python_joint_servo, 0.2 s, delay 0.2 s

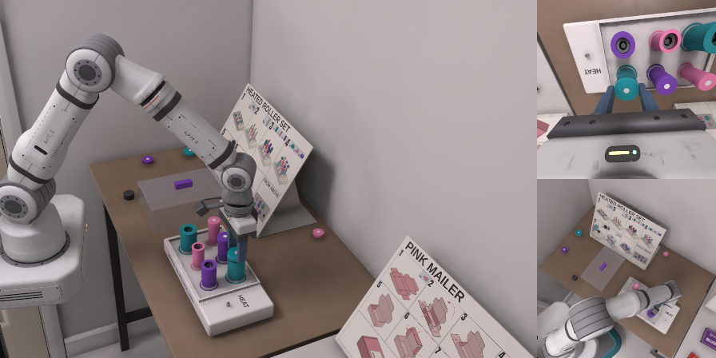R joints 18 26 107 0 47 -33, 541 -152 130, 0 0 -100, -26 97 0, 43. Torso joints 524. Base. Camera 349 -1252 1085, 19 81 -56, 98 -19 5
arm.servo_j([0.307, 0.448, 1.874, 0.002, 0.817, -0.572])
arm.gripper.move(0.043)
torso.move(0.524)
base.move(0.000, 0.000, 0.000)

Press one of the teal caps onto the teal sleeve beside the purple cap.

arm.servo_j([0.308, 0.475, 1.879, 0.002, 0.787, -0.573])
arm.gripper.move(0.033)
